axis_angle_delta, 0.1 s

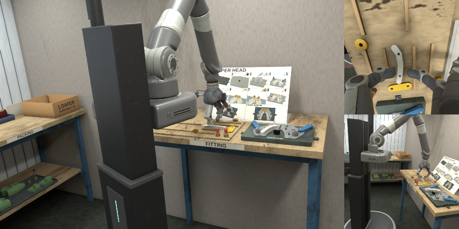R 516 187 41, 4 1 -100, 96 26 4, 25, tips 0 -25 158, 30 125 157, 0 23 160, -30 124 157. Base. Camera -561 -864 523, 59 76 -27, 77 -63 -9

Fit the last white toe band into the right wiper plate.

position: 0.0 0.0 -0.4; gripper: 2.5; thumb: 0.0 -0.1 0.1; index: 0.0 0.0 0.0; middle: 0.0 0.0 0.0; ring: 0.0 0.0 0.0
base: 0.0 0.0 0.0
